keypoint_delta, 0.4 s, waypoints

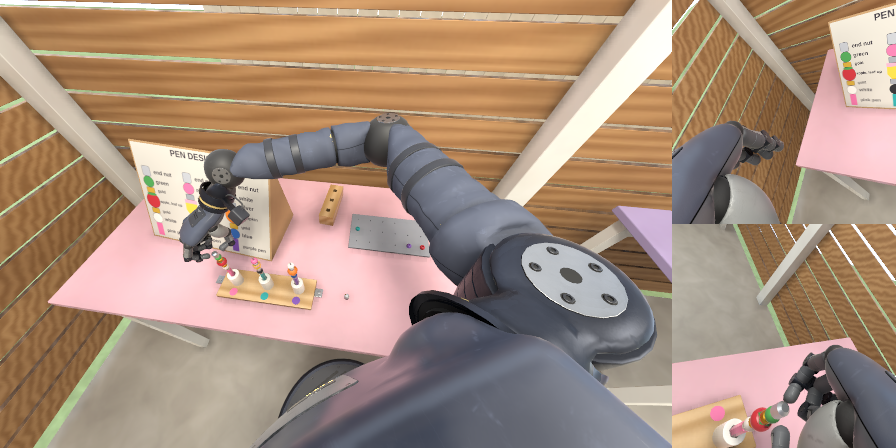R -286 466 276, 1 100 1, -83 1 -56, 12, tips 17 28 106, 18 66 108, 6 44 74, -10 40 65, -21 39 60. L -514 182 53, 0 100 0, 56 0 -83, 96, tips 15 12 123, 21 -106 124, 4 -106 125, -13 -107 122, -28 -104 102. Base. Head -34 52. Camera 624, 0 79 62, 100 0 0

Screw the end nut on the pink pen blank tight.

R498500498487499503509499494t500501500i500499500m500499499r500500501l500500500 L499500500 B500500500 E502500
